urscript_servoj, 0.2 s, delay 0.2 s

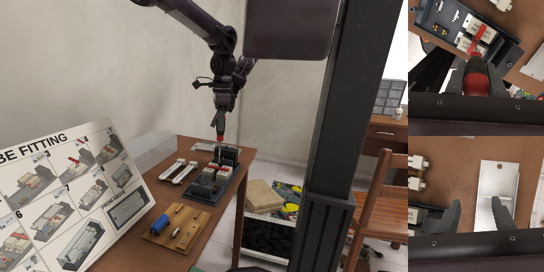R joints 67 85 -123 126 -13 -33 -93, 335 -285 153, 41 11 -91, 26 -97 0, 46. L joints 89 -14 -115 104 -67 -7 51, 241 -100 205, 0 0 -100, 42 -91 0, 29. Torso joints 918. Base. Camera -16 635 454, 37 -86 -35, -91 -40 2
servoj([1.1775, 1.4788, -2.1380, 2.2034, -0.2197, -0.5818, -1.6186]) # right
rq_move(149) # right
servoj([1.5477, -0.2418, -1.9997, 1.8078, -1.1630, -0.1180, 0.8956]) # left
rq_move(187) # left
set_torso([0.918])
set_base([0.000, 0.000, 0.0000])

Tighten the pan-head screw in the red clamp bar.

servoj([1.1801, 1.4822, -2.1372, 2.2061, -0.2239, -0.5809, -1.6178]) # right
servoj([1.5483, -0.2471, -2.0133, 1.8073, -1.1537, -0.1193, 0.0672]) # left
rq_move(209) # left
set_torso([0.917])
set_base([0.000, 0.000, -0.0002])
